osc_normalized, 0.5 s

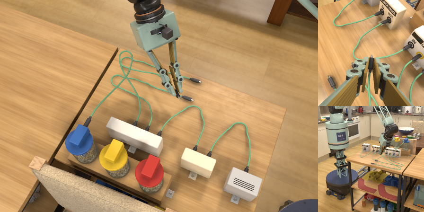R 776 170 852, -58 10 -81, 19 98 -1, 11. Base. Camera 381 518 1795, 36 -25 -90, -63 -78 -3

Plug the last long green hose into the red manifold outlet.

[0.023, 0.291, 0.031, 0.004, -0.006, -0.570, 1.00, 0.000, 0.000, 0.000]
